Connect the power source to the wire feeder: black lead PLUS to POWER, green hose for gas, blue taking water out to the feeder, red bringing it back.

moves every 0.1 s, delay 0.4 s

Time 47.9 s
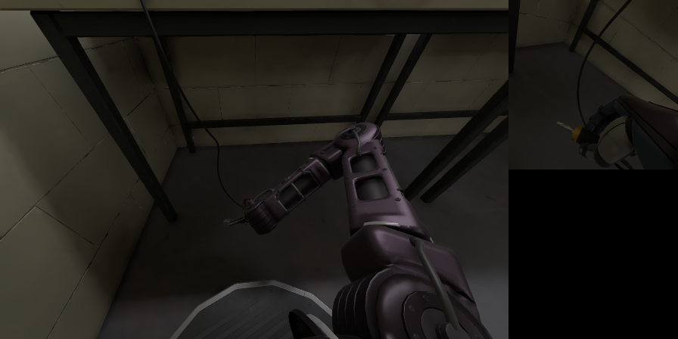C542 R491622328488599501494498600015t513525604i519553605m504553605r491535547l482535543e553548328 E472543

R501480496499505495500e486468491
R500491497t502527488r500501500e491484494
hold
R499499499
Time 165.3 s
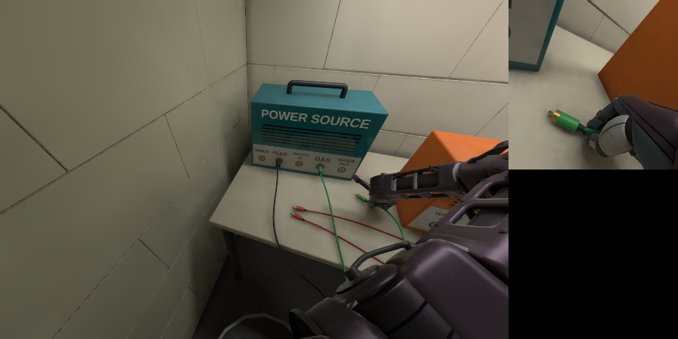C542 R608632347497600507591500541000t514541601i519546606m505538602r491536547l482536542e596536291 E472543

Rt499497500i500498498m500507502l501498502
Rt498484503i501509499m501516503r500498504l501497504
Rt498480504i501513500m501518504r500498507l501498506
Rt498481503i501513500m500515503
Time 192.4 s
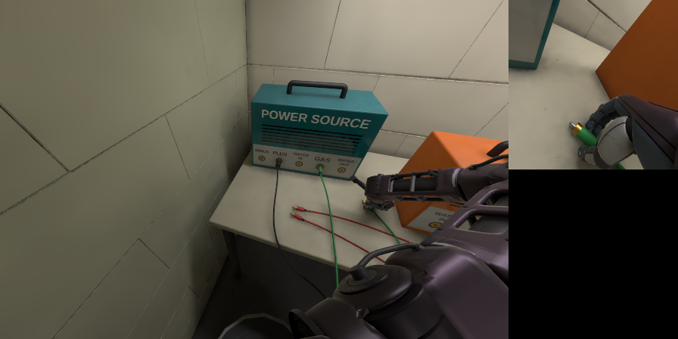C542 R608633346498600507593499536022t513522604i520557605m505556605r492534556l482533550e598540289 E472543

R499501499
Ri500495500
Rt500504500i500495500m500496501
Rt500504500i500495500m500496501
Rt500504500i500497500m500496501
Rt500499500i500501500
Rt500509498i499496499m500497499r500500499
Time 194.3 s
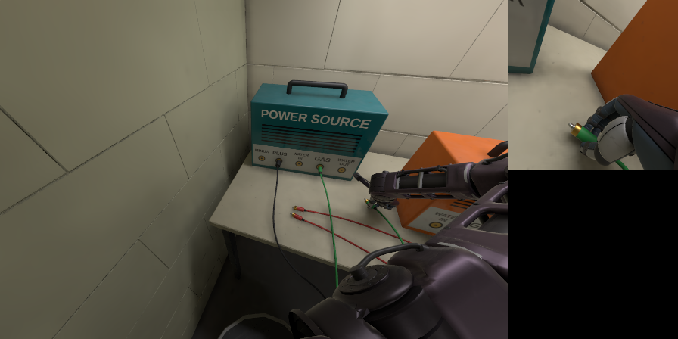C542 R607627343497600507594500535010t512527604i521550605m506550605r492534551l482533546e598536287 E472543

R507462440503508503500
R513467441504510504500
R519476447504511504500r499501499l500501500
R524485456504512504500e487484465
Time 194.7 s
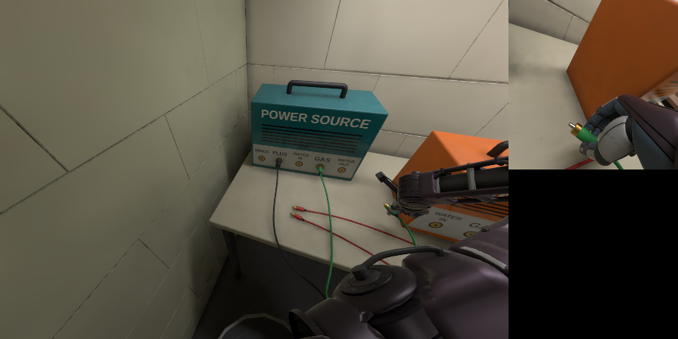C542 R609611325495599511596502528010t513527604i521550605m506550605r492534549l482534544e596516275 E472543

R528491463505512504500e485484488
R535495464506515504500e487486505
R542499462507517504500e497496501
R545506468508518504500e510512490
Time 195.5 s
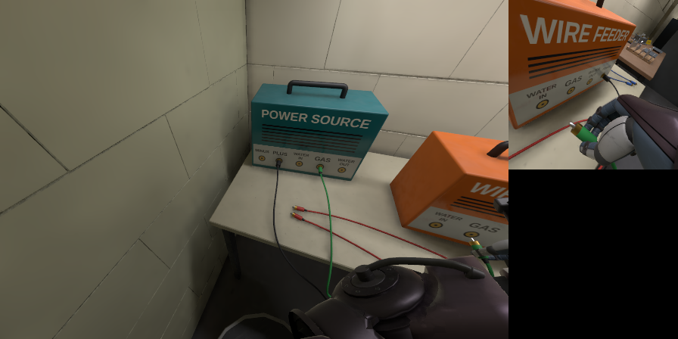C542 R630598287491595529599511494010t513527604i521550605m506550605r491535547l482535543e586497250 E472543

R525533526502507500500e524542515
R523531525502506500500e520540517
R519528522502505500500
R514521517
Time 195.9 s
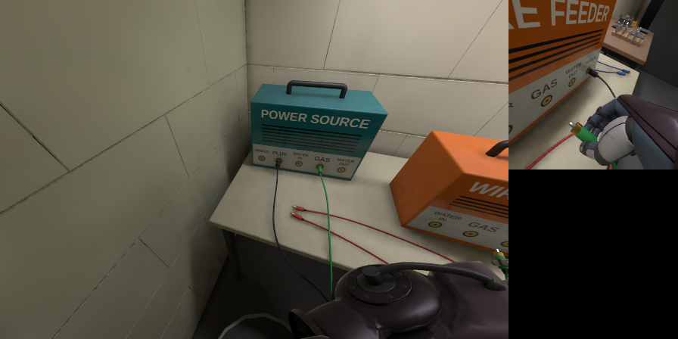C542 R645607287493592539596516479010t513527604i521550605m506550605r491535547l482535543e594507247 E472543

R509514512501502499500
R505507507
hold
Rt504520493i497489496m499490495r500501499
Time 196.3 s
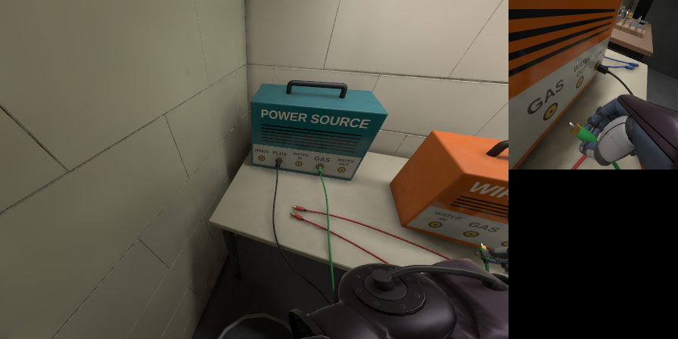C542 R654618295495591542594518472010t513527604i521550605m506550605r491535547l482535543e602523254 E472543

hold
hold
hold
Rt501521492
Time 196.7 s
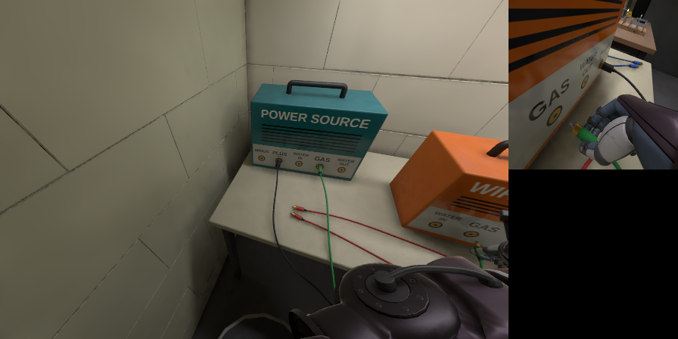C542 R657622298497590543594517471010t513527604i521550605m506550605r491535547l482535543e603527258 E472543

R498500501500501500500
R499502505500502500500
R501504510499503500500
R502504513499503500500
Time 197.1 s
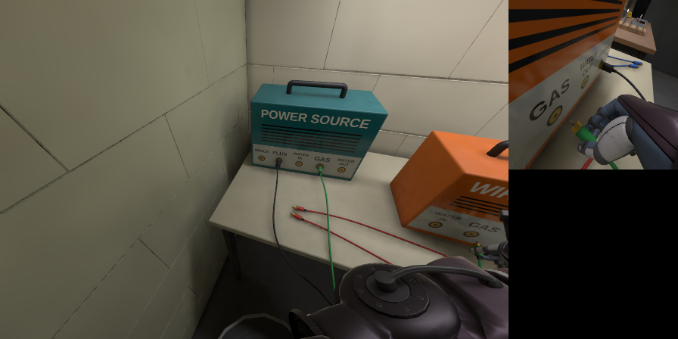C542 R657622298497590543594517471010t515527605i519550605m506548604r491536547l482535543e603527258 E472543

R502503514499502500500
R501501511
R501499507t500521492m499492496
hold
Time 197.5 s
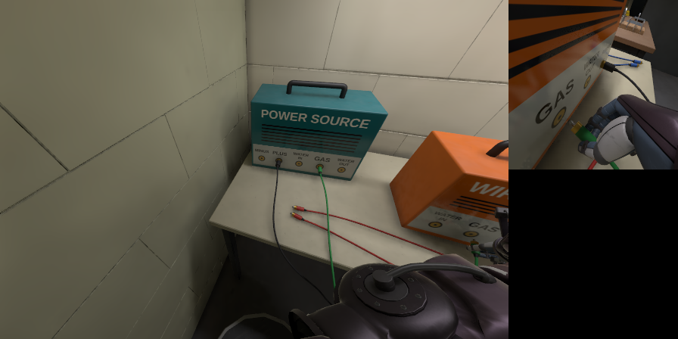C542 R658623300498590543593518468010t515527605i519550605m506548604r491536547l482535543e603528261 E472543

R499497503
R499494502
R500491501
R499489501
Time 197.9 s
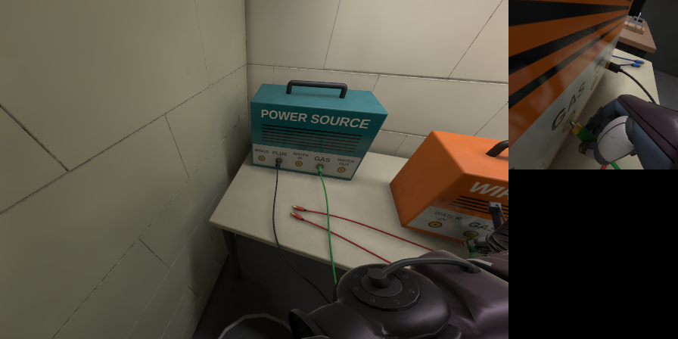C542 R659624304498591542593517466010t513527605i519550605m506548604r491536547l482535543e603530266 E472543

R499489501
R499493500
hold
hold
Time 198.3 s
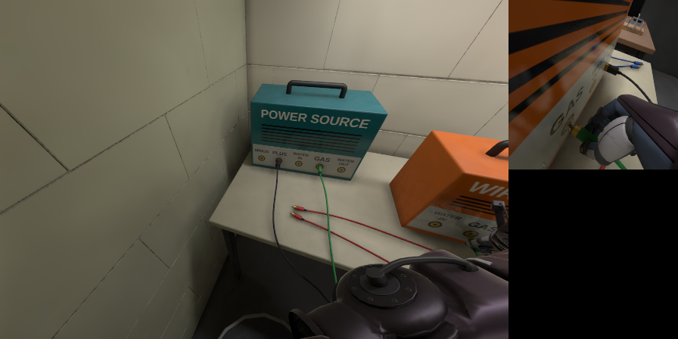C542 R660622304498591542593517466010t512527604i519551606m506549604r491536547l482535543e603528267 E472543

R498499501
hold
R498500500
R497500498
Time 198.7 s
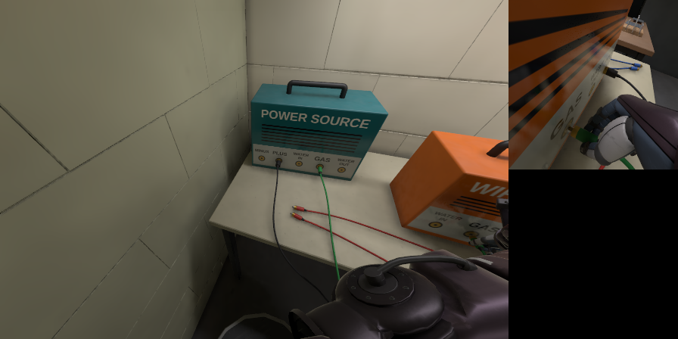C542 R660620304498591542593517466010t512527604i519551606m506549604r491536547l482535543e602526266 E472543

R497499497501499500500
R498497497502495499500
R498497498503493499500
R499498500
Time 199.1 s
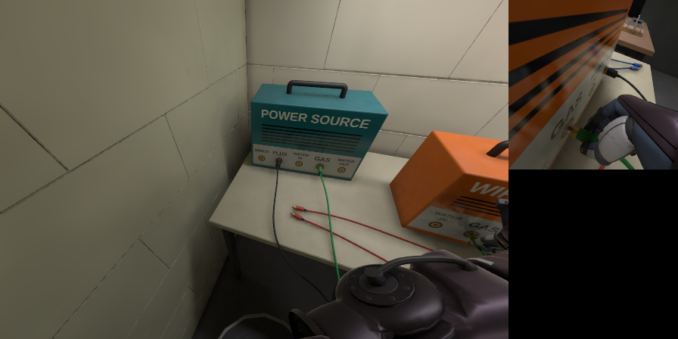C542 R660620304498591542593517466010t512527604i519550606m506549604r491536547l482535543e602526266 E472543

R499499502t504521492
R500500505
R500499506
R500499504
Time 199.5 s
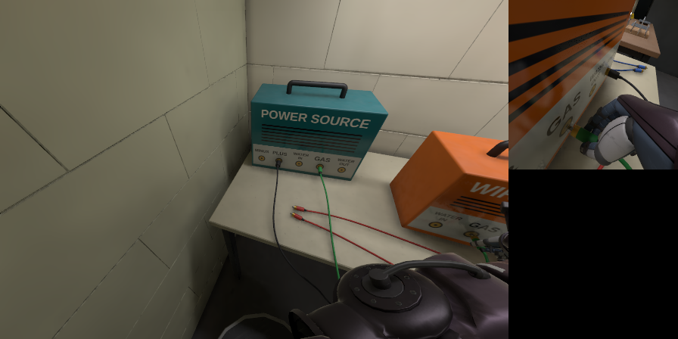C542 R659619303496589545595518473010t512527604i519550606m506549604r491536547l482535543e603526262 E472543

R499500504
R498503504t506521492i499489496
R497504503
hold
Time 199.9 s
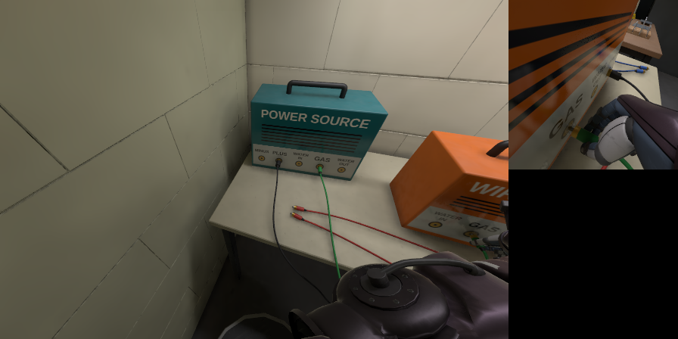C542 R660619304496589545595518473009t511527604i519550605m506549604r491536547l482535543e603527264 E472543

hold
hold
R497500501t507521492m498491496
R497500500
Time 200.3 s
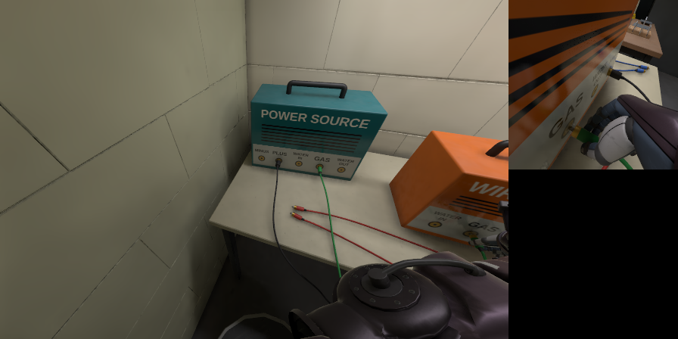C542 R660620304496589545595518473009t511527604i520550605m506549605r491536547l482535543e603527264 E472543

R497501499
R498501499
Rm500493497
hold
hold
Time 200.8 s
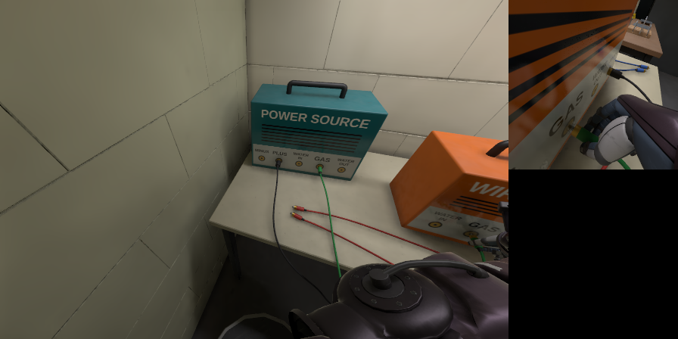C542 R660620304496589545595518473009t512527604i520550605m505549605r491536547l482535543e603528263 E472543

hold
R499500502
R499499503
R499499504
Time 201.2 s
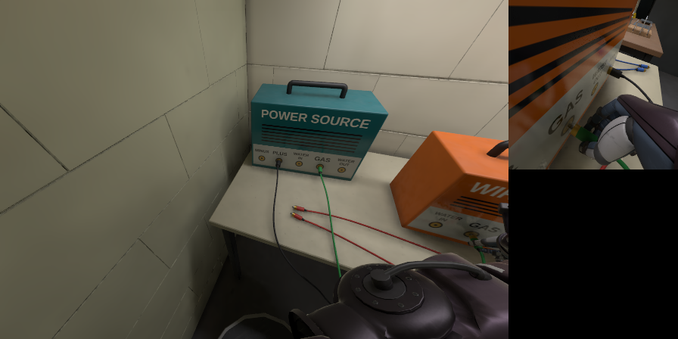C542 R660621303496589545595518473009t513527604i520550605m504548605r491536547l482535543e603528262 E472543

R499499503
hold
hold
Rt505526488i497486494m500491495
R498500503t508541474i496477488m500482489r500500501
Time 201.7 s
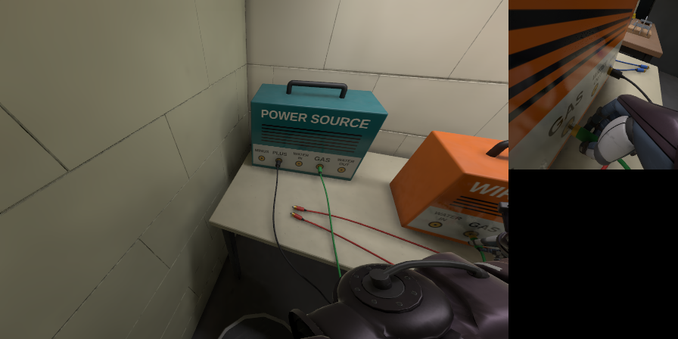C542 R660621304496589545595518473009t513527604i520550605m504548605r491536547l482535543e603528263 E472543

R497500505t510548460i494471483m500477484
R497499506t511548460i495470482m500476484
R497500508t509542463i495471483m499480486r500500499
R499496509t508536469m499490494
R499496510t509536468e498499509
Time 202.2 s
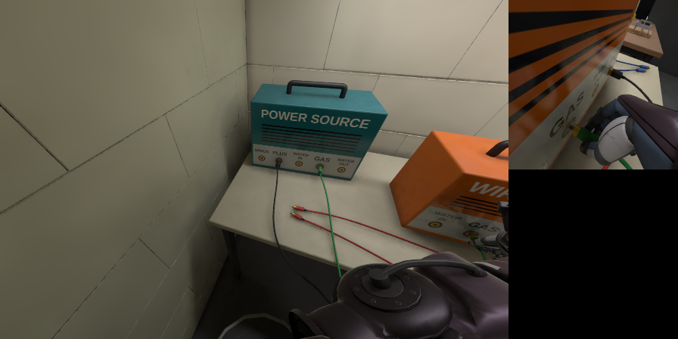C542 R660620304496589545595518473008t512528604i519550605m504548604r491536547l482535543e603528264 E472543

R499496512i494472484m499491494e499501509
R499497514t509537466m499490493e499501508
R499497515e499502508
R499496515t509538466i494471482e499501507
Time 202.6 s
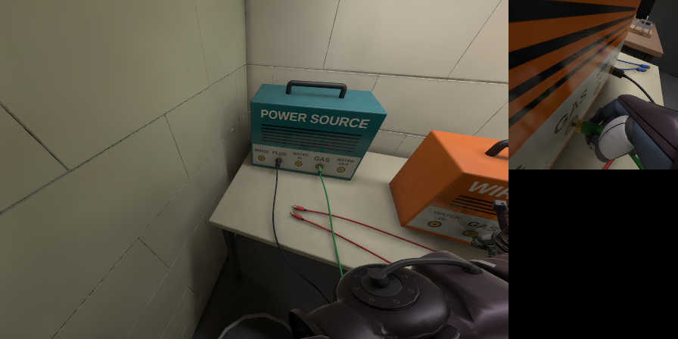C542 R659621306496590544595518473000t513540600i519546604m504533597r491537546l482535543e603528266 E472543

R499496516e499501505
R499496516e500502506
Re499500503
hold
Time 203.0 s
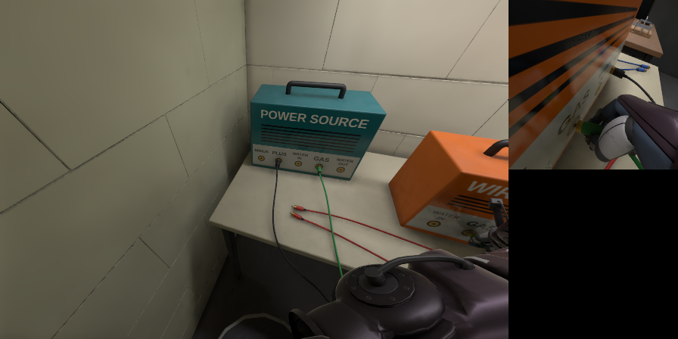C542 R659622307496590543594517472000t513540600i519546605m504533597r491536546l482535543e602528269 E472543

hold
hold
R498498511t508535472i495474485m499492495r500500501l500500499
R498500508t506530479i496477488m500495497
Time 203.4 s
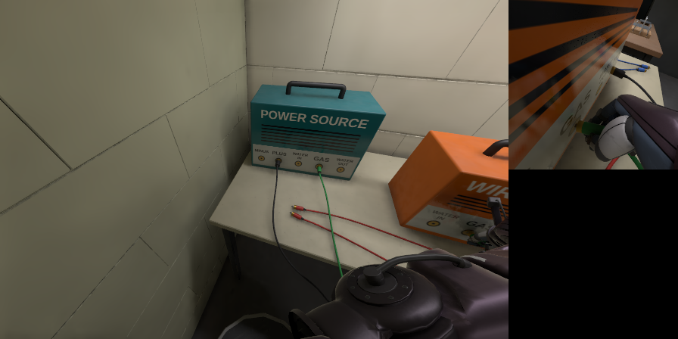C542 R659622308496590543594517472000t513540600i519546605m504533597r491536545l482535543e602528270 E472543

R498501504t505524486i497481491m500499500
R497501501t503518492i498485494m500502502
R496501498t502514494i498487495m500503502
R495500497t502513494i497487495m500503502
R495498498t501513495i495488496
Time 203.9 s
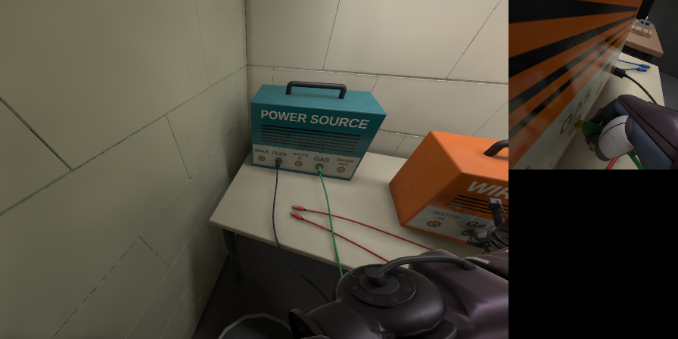C542 R659622307496590544594517472000t513540600i519546605m504532598r492536545l481535542e603529268 E472543

Rt500511496m500502502
Rt500510496i498488496
R498498498l500500501
hold
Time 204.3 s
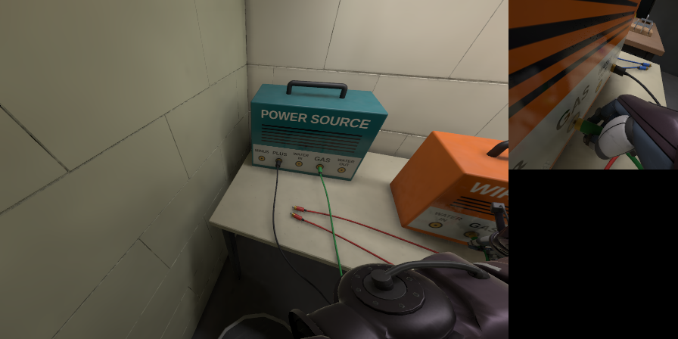C542 R658623305496589545595518473000t514538602i521547606m504535600r491537546l481535542e603529263 E472543

R497497496t500513494i496486495
R493494491500499499500t500514494i496486495m500499500
R488490486500498499500t500510496i497489496m500501500l501500500
R480483480499496499500t500504499i499492498m501504502
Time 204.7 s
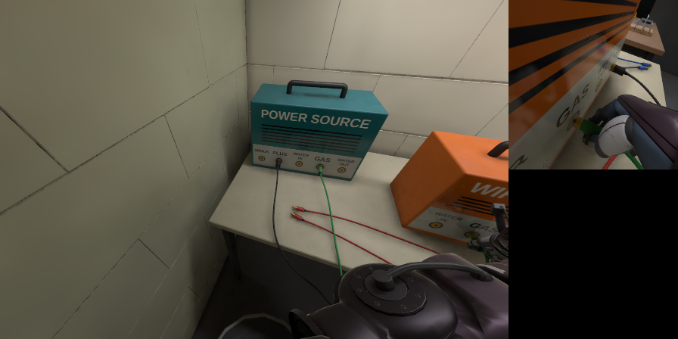C542 R658623304496589545595518473000t515538602i521549606m504536601r492536546l481535542e603529262 E472543

R472476477498493499500t500503499i499493498
R462470477496490498500t500505498i498492497
R454468483495487498500t500507497i498490496m500501501
R449472496495484497500t500510496i497490496e481468483
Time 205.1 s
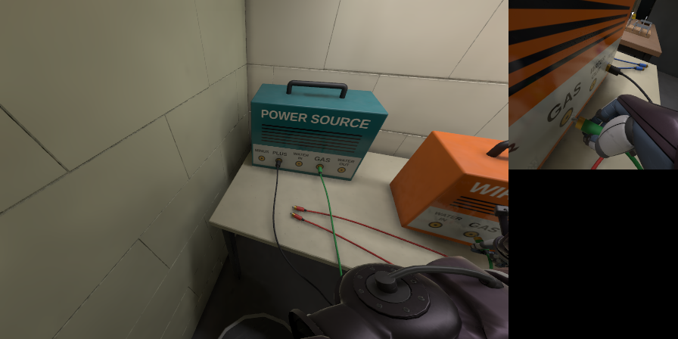C542 R656621301496589545595517474000t514539602i520546606m504536601r491536547l481535543e603527256 E472543

R448479512494482496500t500511495i497490496m500499499e486476497
R446488529493479496500t501513494i497489496m500498499e493486511
R448496541493479495500t501514493i497488495e501495523
R454503546495480495500t501513494e506503533
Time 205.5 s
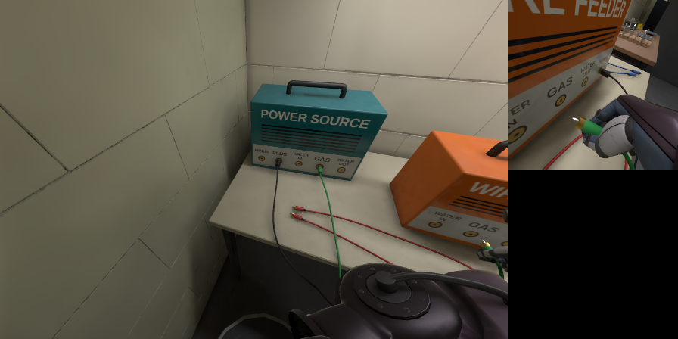C542 R642610293493591540598514486000t514538602i520546606m505538602r492536547l482535543e597516241 E472543

R462509547496483495500i497488495e510511537
R472515546497486496500e512519539
R481520544498490497500e512525538
R489524543499492498500e510529539
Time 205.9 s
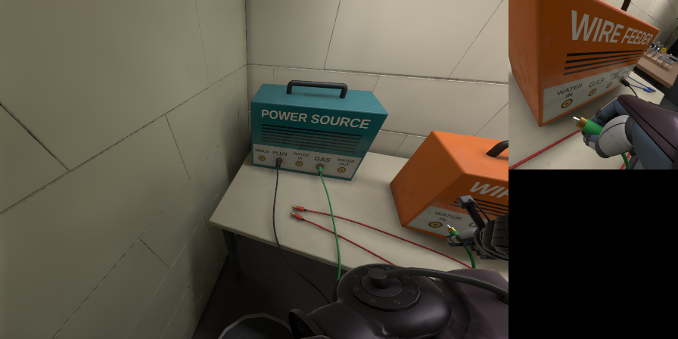C542 R621604302490595529599507512000t514539602i520545606m505537602r492536547l482535543e594509244 E472543

R493526541499494498500
R495526538499495498500
R495526533500496498500
R496525525500497498500
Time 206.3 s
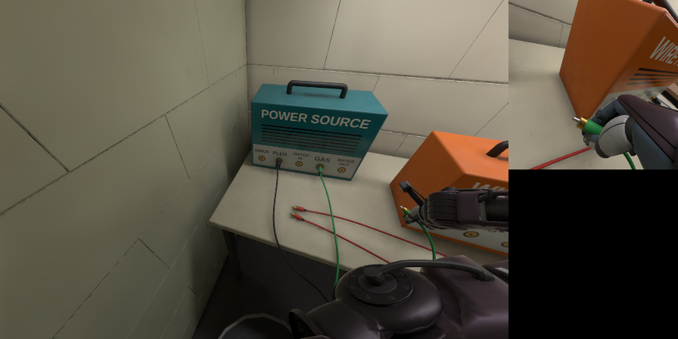C542 R610610320490597522595502532000t514539602i520545606m505537602r492536547l482535543e599516260 E472543

R497523517500497499500
R498520509
R499516503
R499512500
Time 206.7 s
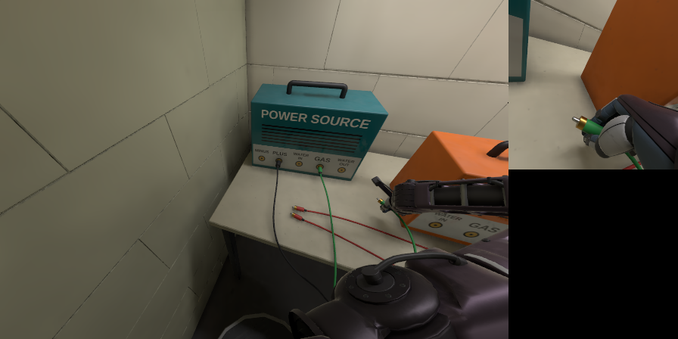C542 R608621336491598520592501539000t514539602i520545606m505537602r491536547l482535543e601528274 E472543

R499507499
hold
hold
hold
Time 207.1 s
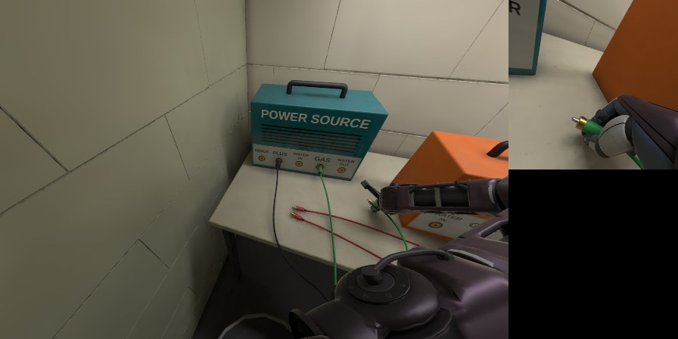C542 R607630341491598519591500541000t514539602i520545606m505537602r492536547l482535543e601536280 E472543

Rt501509496i498492497
Rt500502499i500498499m500499500
Rt500498500i500502500m500502500
Rt500496500i500503500m500504500
Rt499493501i500507500m501510501r500500501l500500501
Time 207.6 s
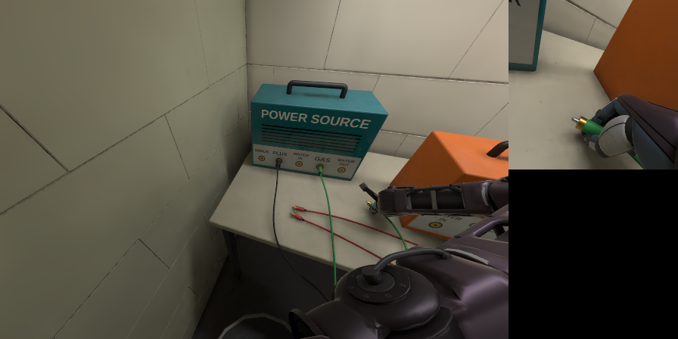C542 R607632341491598519591500541000t514539602i520545606m505537602r492536547l482535543e601537281 E472543

Rt498484502i499513499m501518503r500499504l501498502
Rt498486502i499510499m501517503r500499503l501498504
Ri500505500m500511503r500498505l500499503
Rt499496500r500499502l500500502
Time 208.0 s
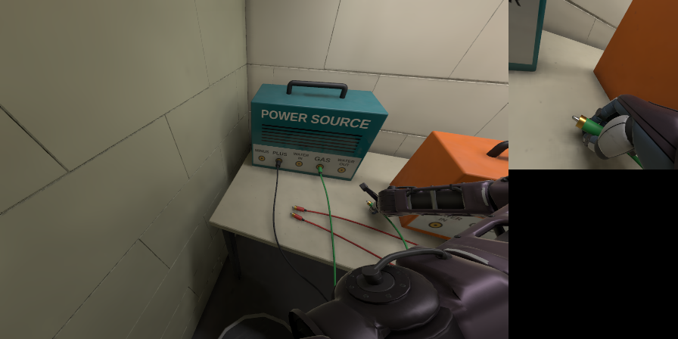C542 R607632341491598519591500541000t515537602i520548606m505538601r492536547l482535543e601537281 E472543

Rt500498500m500502501r500498503l500500501
Rm500501500r500499503l500500501
Rt500499501l500500501
Rl500500501
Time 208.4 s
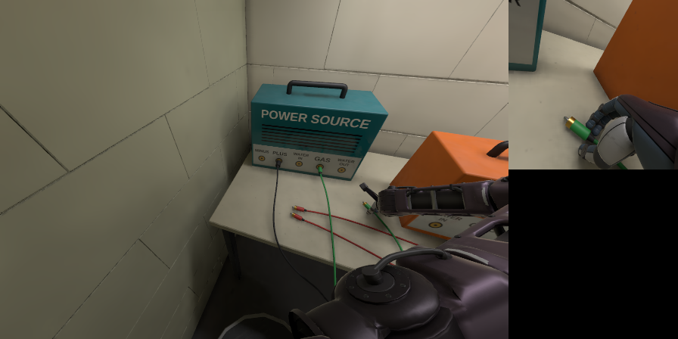C542 R607632341491598519591500541022t513523604i520558605m506556605r492535551l482533546e601537281 E472543

R499500500r500500501l500500501
R499498500l500500501
R500494501l501500501
R500487500499500499500l501500501
R500479499496500498500
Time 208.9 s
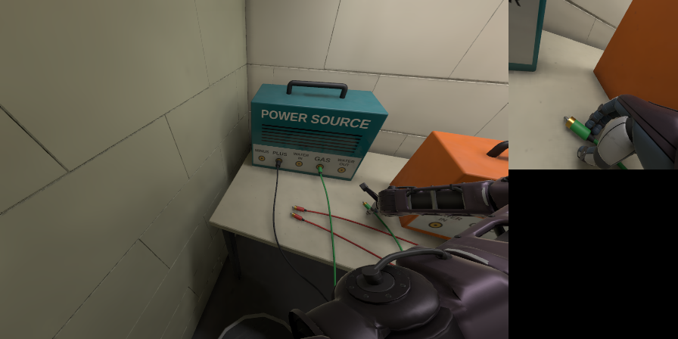C542 R607632341491598519591500541024t513521605i520558606m506558605r492533554l482533548e601537281 E472543

R501473497494501497500l500500501
R502470495493501497500
R503472494493500497500
R502478494494499497500
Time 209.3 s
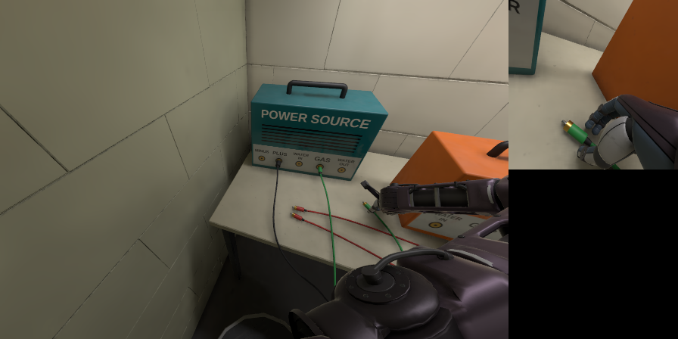C542 R607628341492598518591500541024t513521605i520558606m506558605r492533555l482533549e601536280 E472543

R500486496496500498500
R500493498498500499500
hold
R499499500
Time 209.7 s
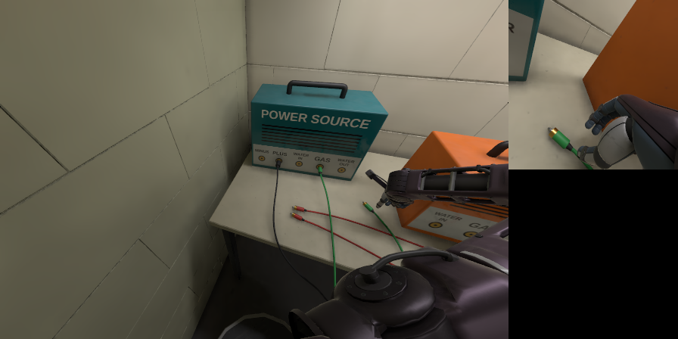C542 R609617339496600509591500541024t513521605i520558606m506558605r492533555l482533550e600528277 E472543

hold
Ri500499500m500499500
R498507503502501501500
R497516508504503502500
R496526512506504502500
R495532513507504503500
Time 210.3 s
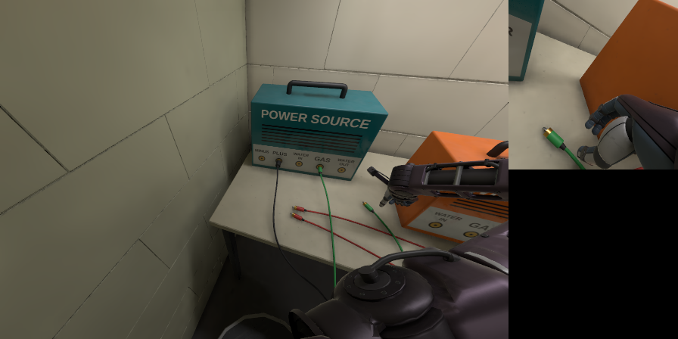C542 R609614338497600506591500541024t513521605i520558606m506558605r492533555l482533550e600526275 E472543

R495531510506503502500
R496525506504502501500
R497518503
R498511501501501500500
